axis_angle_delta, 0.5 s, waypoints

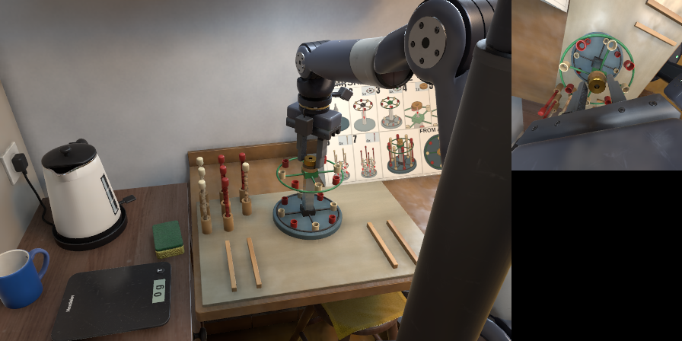R 503 252 178, 0 0 -100, -56 -83 0, 39. Base. Camera -265 261 623, 84 13 -53, 14 -99 -2

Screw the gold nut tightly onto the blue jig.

position: 0.0 0.0 0.0; rotation: 0.00 0.00 1.00 61.9
